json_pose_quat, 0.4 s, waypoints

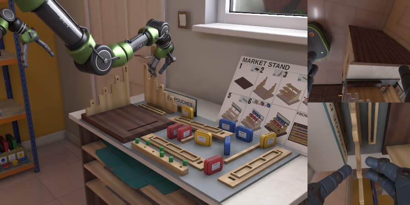R 765 -271 1046, 17 39 -91, -92 39 0, 22, tips 0 -20 145, 12 19 146, -12 19 147. L 608 297 1090, 10 -28 -95, 95 -26 18, 126, tips 0 75 145, 12 -74 147, -12 -74 147. Base. Camera -546 -983 1419, 82 46 -33, 48 -88 -3
{"right": {"position": [0.765, -0.271, 1.046], "rotation": [0.180, -0.541, 0.813, 0.118], "gripper": 0.022, "thumb": [0.000, -0.020, 0.145], "index": [0.012, 0.019, 0.146], "middle": [-0.012, 0.019, 0.147]}, "left": {"position": [0.608, 0.297, 1.090], "rotation": [0.146, 0.793, 0.589, -0.043], "gripper": 0.126, "thumb": [0.000, 0.075, 0.145], "index": [0.012, -0.074, 0.147], "middle": [-0.012, -0.074, 0.147]}, "base": [0.000, 0.000, 0.000]}

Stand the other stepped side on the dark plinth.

{"right": {"position": [0.777, -0.250, 0.998], "rotation": [0.180, -0.545, 0.810, 0.119]}}
